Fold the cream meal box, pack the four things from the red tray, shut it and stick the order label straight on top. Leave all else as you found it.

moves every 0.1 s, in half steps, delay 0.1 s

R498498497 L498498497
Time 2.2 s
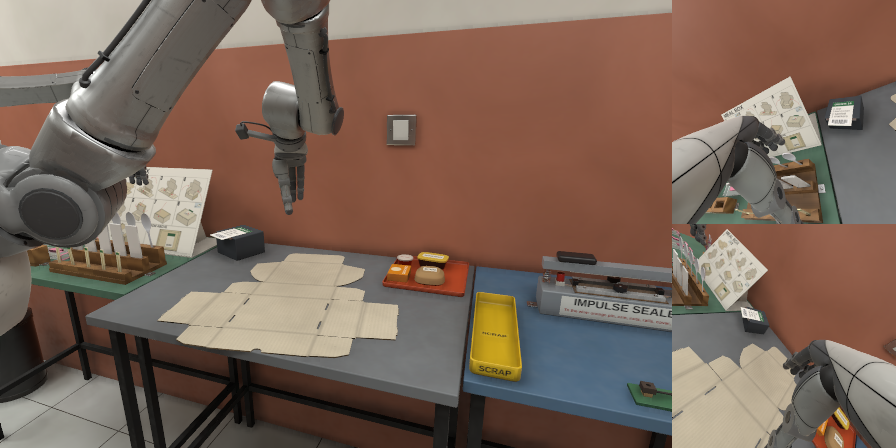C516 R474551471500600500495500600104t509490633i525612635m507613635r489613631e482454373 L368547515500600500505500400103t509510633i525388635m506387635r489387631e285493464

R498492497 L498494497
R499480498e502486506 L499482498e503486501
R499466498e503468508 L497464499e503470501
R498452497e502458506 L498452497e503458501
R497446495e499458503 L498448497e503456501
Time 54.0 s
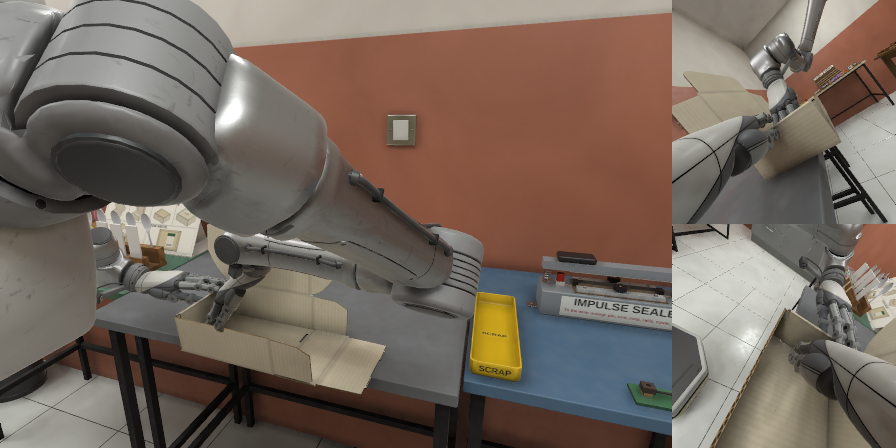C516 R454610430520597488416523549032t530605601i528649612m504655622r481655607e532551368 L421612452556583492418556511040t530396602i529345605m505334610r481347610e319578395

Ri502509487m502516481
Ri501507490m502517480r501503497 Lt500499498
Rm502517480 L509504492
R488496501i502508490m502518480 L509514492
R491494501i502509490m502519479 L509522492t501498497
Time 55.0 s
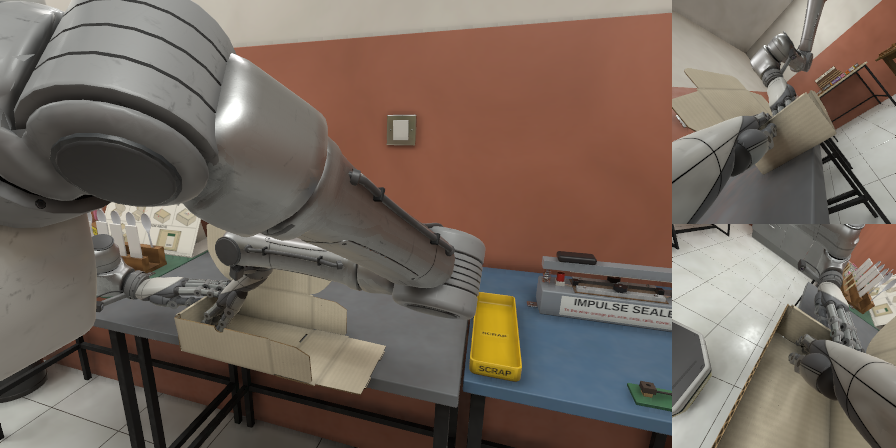C516 R456610429522597487417526549038t530605601i529655602m505662613r482657605e533551368 L421616453558581492420559511034t532389592i529344603m505334610r482340601e321579394

R494492502m502515480 L504528492t498507509r498505505
R508490497 L502524492i501503504m500503503
R521486491i501504496m502514481 L498522494t497510513i501506508m500504505r498503502
R532486486i500499502m502513481 L495520496t497509512i501507510m500504505r498505504
R533488485i499496506m501507490 L492516498t498507508i501509512m501503505r498505506
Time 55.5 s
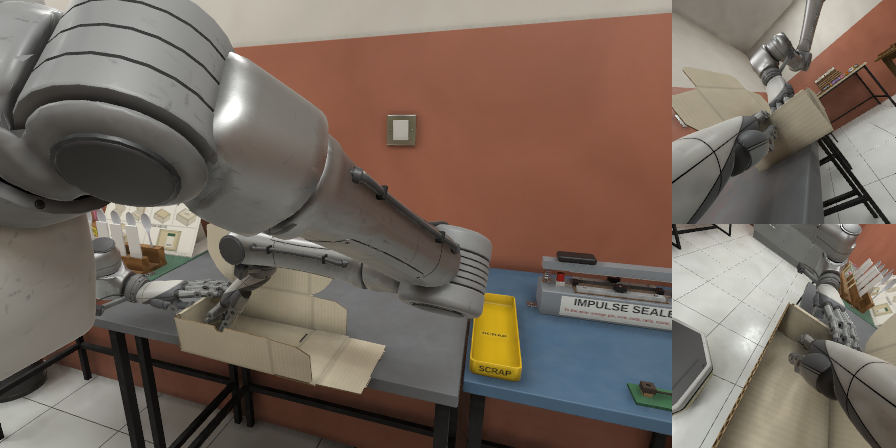C516 R458609428522597487416525549045t530605601i530660597m505670603r481657605e535550366 L421617452558581491420559512042t531394598i528339597m504331605r481340599e322580394

R522494490i499495506 Lt500500501i501511514m501505506r498506507
Rm499492512 Lt501497497i501512514m501507508r499506507
Rm498491515 Li502512514m501509510r499506507
Rm498492512 Li502510512r499506507
Rm499494507 Lm501506507r499506508
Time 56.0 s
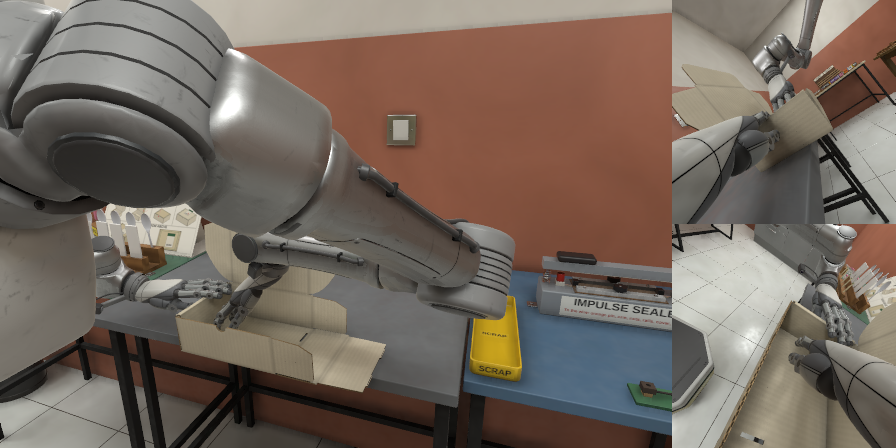C516 R463608426521597488416524548043t530605601i529655604m506671603r481657605e539548363 L421617453557582492419558512043t530396602i529342600m504333608r481342602e321579394

R511498495 L493514497i502510512m501506508
R554492473503504505500 L492492498i501512513m501507508
R599486454507506510500 L491466497501498512500i501512513m501506507r499507508
R619488445506508508500 L493440490503498519500i501510510r499506507
R621492444503512505500 L495422482504498531500i500502501m500498497r500499500
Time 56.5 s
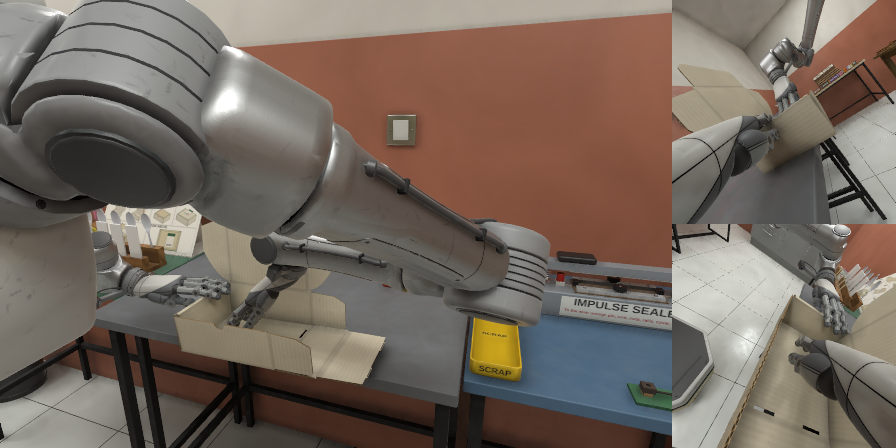C516 R474607421517598490416520551040t530605601i529655604m505665610r481657605e548545352 L420613453555583492418555511034t530396601i530351611m505339616r480347609e319578394

R619496447501512502500 L497424471504498545500i499494494m500495495r501495495
R619498452497512499500 L504428466507498558500i499491491m499495495e495452565
R621498458497514499500 L512432463508498562500r501497496e527456580
R620498471499514498500 L518442466506496563500m500499498e554460592
R615496500498512497500 L523472470506496563500e580468591
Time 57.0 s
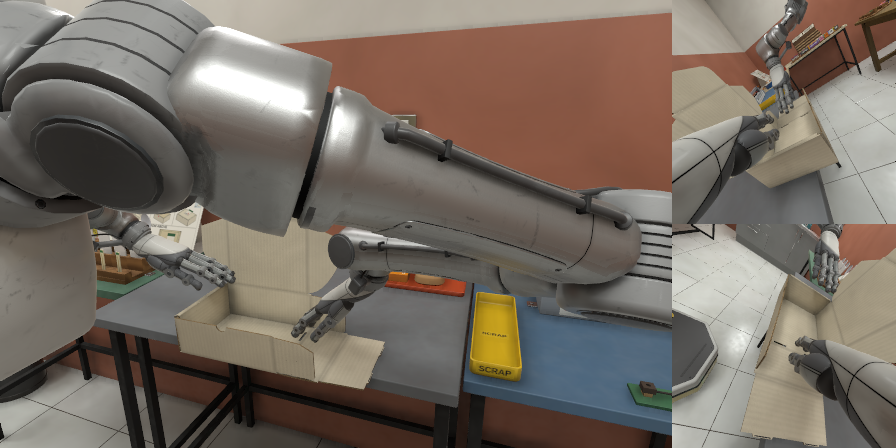C516 R507606408513599490422517560040t530605601i529655604m505665610r481657605e562530325 L419595446513599498402514512039t530396601i529346606m505334611r481344606e315566408

R604496537497512495500 L529504476508496562500m500500499
R573502577 L534530482505496559500
R535510599500500500500 L534542487504496553500
R488520597503486505500 L523546492503498537500
R453524577507476507500 L510544493502498518500
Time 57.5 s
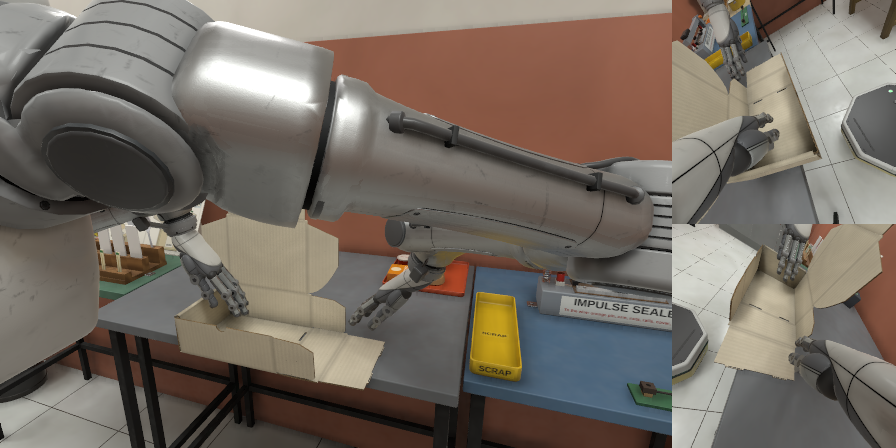C516 R530607421513598487427518566040t530604601i529655604m505665610r481657605e562527331 L425597440457590503410457507039t530396601i529346605m505334610r481344605e341561428

R459514539507484503500 L500542493
R479502504504494499500 L497538495
R484502465504492502500 L498522497m500501502
R472508444503488505500i501501499 L498518497m500500501
R455510443503492505500i501501499e508502466 L499514498498502508500m501501501
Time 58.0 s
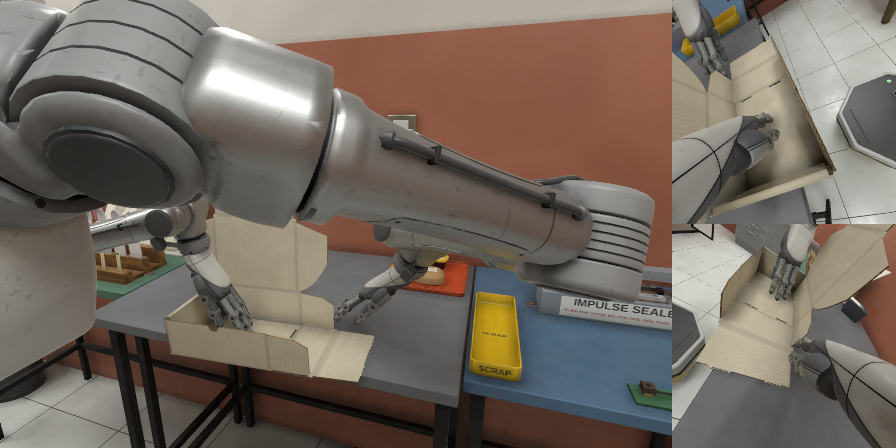C516 R523610428511599493418513556039t530605601i528654605m505665610r481657605e559532339 L426605439453588503412453505039t530396601i529346605m504334610r481344605e344563426

R438508454502496503500m501501500 Lm501501501
R425504466502498503500
R419502479
R420500503m502500500
R426500523498502501500
